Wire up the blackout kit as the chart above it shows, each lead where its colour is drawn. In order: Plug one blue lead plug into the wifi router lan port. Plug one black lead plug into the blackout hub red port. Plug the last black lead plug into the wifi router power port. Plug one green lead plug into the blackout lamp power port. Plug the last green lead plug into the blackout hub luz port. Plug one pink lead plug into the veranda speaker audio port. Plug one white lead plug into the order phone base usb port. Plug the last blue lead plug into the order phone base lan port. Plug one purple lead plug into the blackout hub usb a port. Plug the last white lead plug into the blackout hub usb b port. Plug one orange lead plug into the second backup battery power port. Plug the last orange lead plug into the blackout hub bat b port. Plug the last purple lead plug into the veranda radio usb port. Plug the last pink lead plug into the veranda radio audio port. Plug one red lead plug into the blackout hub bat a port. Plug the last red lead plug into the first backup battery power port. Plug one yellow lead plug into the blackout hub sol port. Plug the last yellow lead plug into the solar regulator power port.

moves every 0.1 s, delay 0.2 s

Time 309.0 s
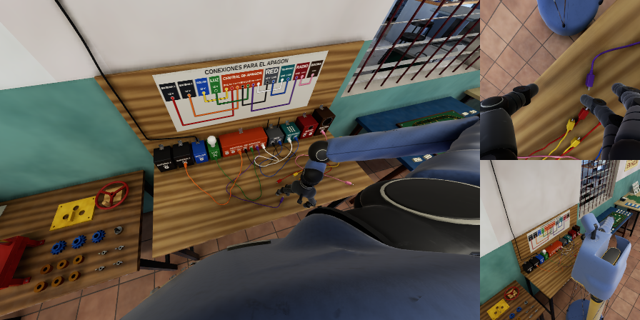C555 R574711331503600498414504551106t500448677i515602668m485551678e669577325 E480554

R507511494i500504499
R502509498i500504499
R499506500i500504498
Ri500505498
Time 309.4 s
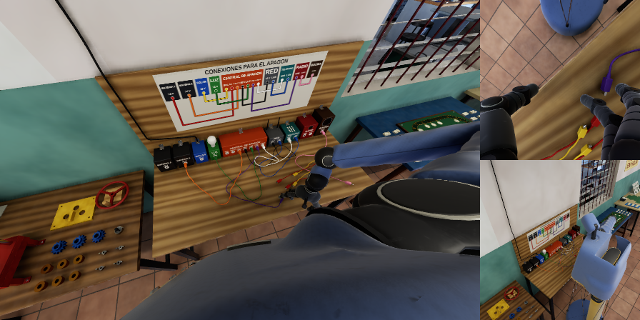C555 R578716328503600498414504552109t500448677i515608667m485551678e670576322 E480554

R499500498i500505498
R498499499i500504498
R496498500i500505497
R495498501i500505497
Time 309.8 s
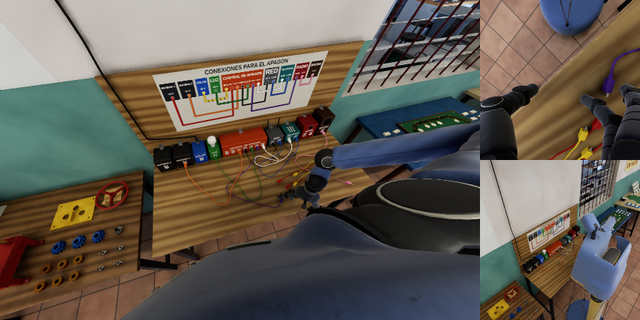C555 R578717328503600498414504552112t500448677i515614664m485551678e670577322 E480554

R494498502i500505497
R494498502i500504497
R495498502i500505497
Ri500504497
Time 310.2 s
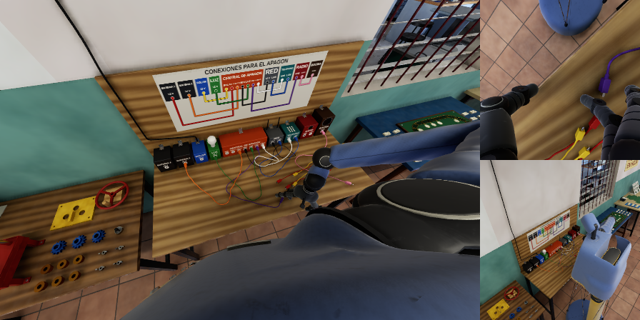C555 R576716329503600498414504551115t500448677i515620661m485551678e669578324 E480554

Ri500504497
R499499499i500503497
Ri500502498
Ri500502498
hold
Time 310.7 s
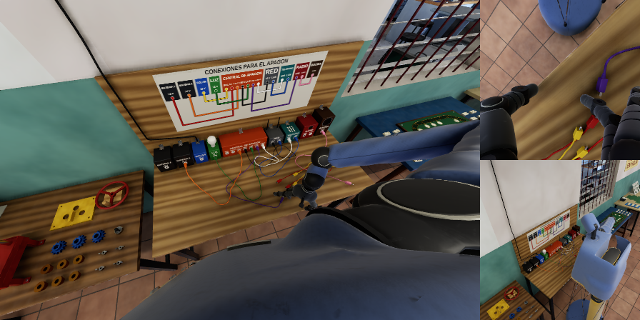C555 R575716330503600498414504551118t500448677i515625657m485551678e668578325 E480554

R502496497499500498500
R508491493497500495500
R512486491495500491500
R515484489493500489500
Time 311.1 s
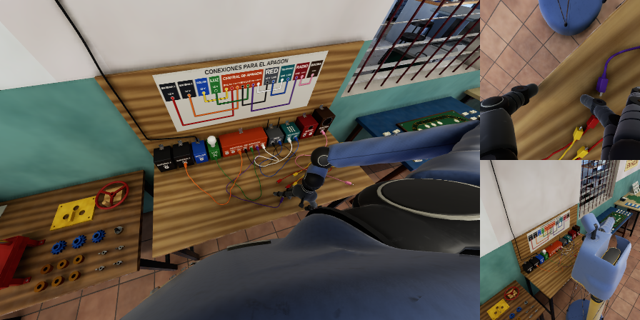C555 R577715329506600496415507551118t500448677i515627655m485551678e668579325 E480554

R515487490493500489500
R512493492495500491500
R507499494497500493500e492505512
R503504497
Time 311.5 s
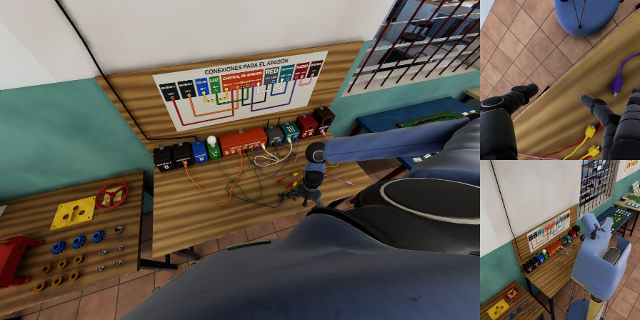C555 R584710325519597488416522550118t500448677i515627655m485551678e664582330 E480554

R500505499
R500505498
R499503498
R499501499
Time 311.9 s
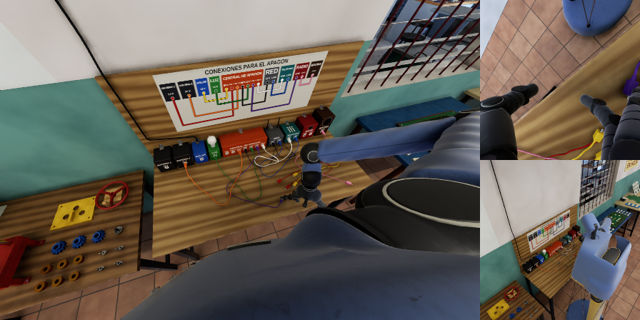C555 R585712324522597487417526550118t500448677i515627655m485551678e662583333 E480554

hold
R497499500
R496498501
R495498501i500502498
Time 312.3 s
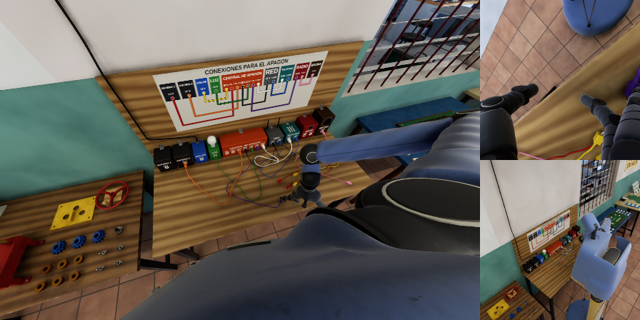C555 R585713324522597487417526550118t500448677i515627655m485551678e662584334 E480554

R495498501i500504496
R496498501i500501499
R497499501i500499501
hold
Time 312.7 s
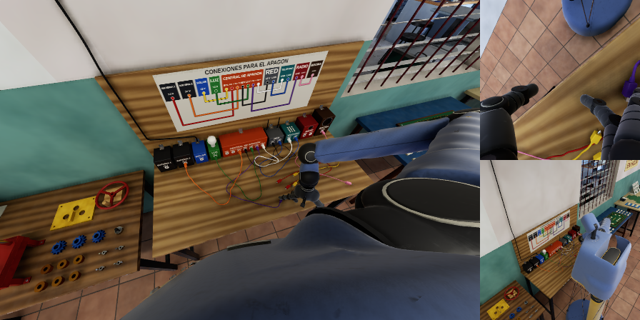C555 R583713325522597487417526550120t500448677i515629653m485551678e660585335 E480554

hold
Ri500498501
hold
R499497498499500499500i500499501
R499495498499500498500
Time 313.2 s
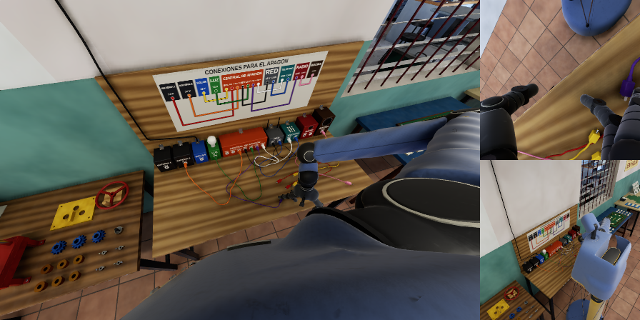C555 R582713326522597487417526550118t500448677i515626655m485551678e660585335 E480554

R499493498498500497500
R500492498498500497500e492495511
R499493498498500496500e490490518
R500493499498500496500e488486520
